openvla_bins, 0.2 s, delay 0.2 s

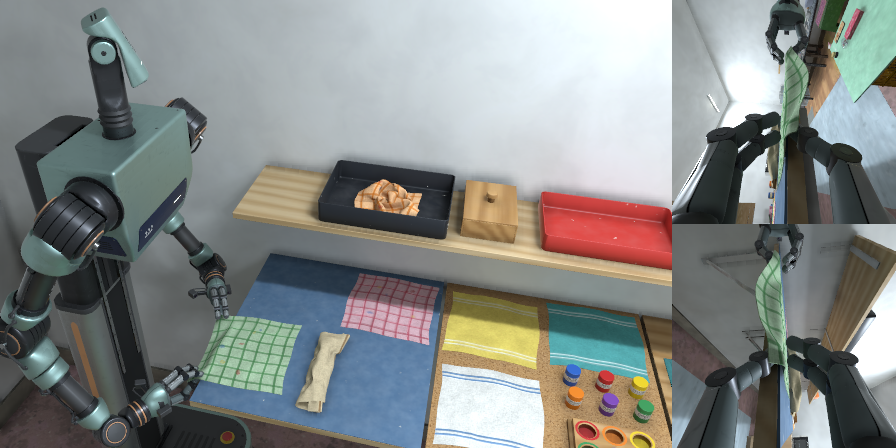R -358 388 1526, 69 -38 62, 6 -82 -57, 5, tips 0 -12 145, 12 10 147, -12 10 147. L -325 267 1705, 28 56 -78, -6 82 57, 6, tips 0 12 145, 12 -12 146, -12 -11 147. Base. Camera 1975, 2 -82 -56

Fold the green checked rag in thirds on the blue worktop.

128 129 129 128 128 128 0 128 129 128 128 127 128 128 127 128 128 128 128 128 128 128 0 128 129 130 128 129 129 128 128 130 128 128 128
